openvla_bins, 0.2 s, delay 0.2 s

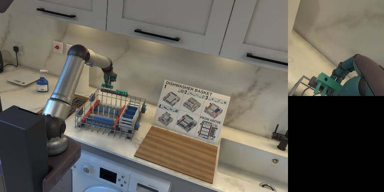R -251 -74 1687, -15 86 48, 21 -45 87, 13, tips 15 33 124, 23 61 125, 6 61 125, -10 43 56, -22 41 51. Base. Camera 900, 13 -87 -47

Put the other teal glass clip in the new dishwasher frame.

127 131 130 128 128 128 0 128 128 128 128 128 128 128 128 128 128 128 128 128 128 128 128 128 128
